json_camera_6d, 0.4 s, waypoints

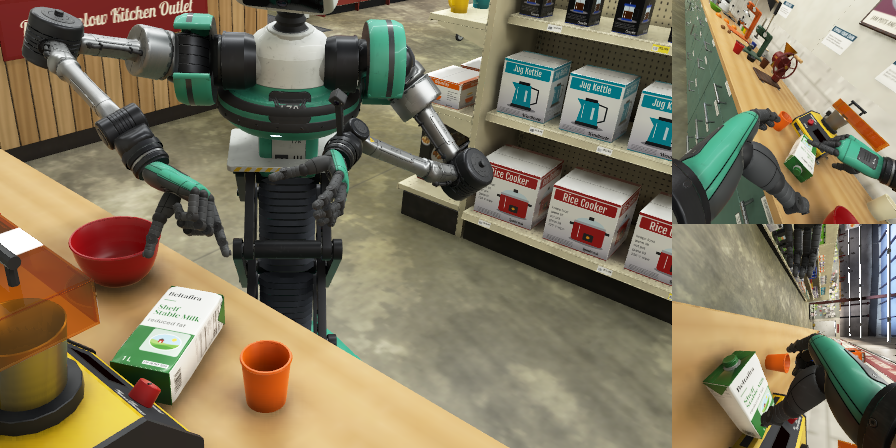R -225 40 1026, 1 98 -20, 100 -2 -2, 72, tips 15 -12 123, 16 106 124, 6 44 74, -10 40 66, -22 40 59. L -71 -53 1145, -80 42 -42, -58 -41 70, 96, tips 15 22 118, 21 -116 118, 4 -116 119, -13 -117 115, -28 -113 96. Camera 670, 5 -88 -48
{"right": {"position": [-0.225, 0.040, 1.026], "rotation": [0.019, 0.199, 0.980, 1.000, -0.017, -0.016], "gripper": 0.072, "thumb": [0.015, -0.012, 0.123], "index": [0.016, 0.106, 0.124], "middle": [0.006, 0.044, 0.074], "ring": [-0.010, 0.040, 0.066], "little": [-0.022, 0.040, 0.059]}, "left": {"position": [-0.071, -0.053, 1.145], "rotation": [-0.126, -0.806, -0.579, -0.581, -0.413, 0.702], "gripper": 0.096, "thumb": [0.015, 0.022, 0.118], "index": [0.021, -0.116, 0.118], "middle": [0.004, -0.116, 0.119], "ring": [-0.013, -0.117, 0.115], "little": [-0.028, -0.113, 0.096]}}

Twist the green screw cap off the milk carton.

{"right": {"position": [-0.223, 0.062, 1.025], "rotation": [0.172, 0.135, 0.976, 0.969, 0.156, -0.193], "gripper": 0.072, "thumb": [0.015, -0.012, 0.123], "index": [0.016, 0.106, 0.124], "middle": [0.006, 0.044, 0.074], "ring": [-0.010, 0.040, 0.066], "little": [-0.021, 0.040, 0.059]}, "left": {"position": [-0.071, -0.053, 1.145], "rotation": [-0.127, -0.806, -0.579, -0.581, -0.413, 0.702], "gripper": 0.096, "thumb": [0.015, 0.022, 0.117], "index": [0.021, -0.116, 0.118], "middle": [0.004, -0.116, 0.119], "ring": [-0.013, -0.116, 0.116], "little": [-0.028, -0.113, 0.096]}}
